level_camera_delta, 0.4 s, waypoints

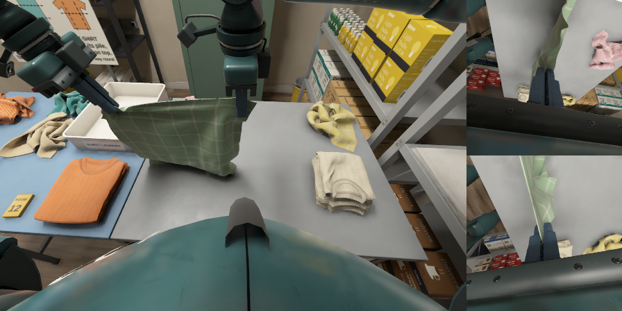R 17 240 313, 4 100 6, 4 -6 100, 2. L -257 242 328, 38 93 4, 4 -6 100, 2. Base. Head 3 51. Camera 1351, 0 78 63, 100 0 0

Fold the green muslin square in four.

R501502496499500500499 L497502496498501500499 B500500500
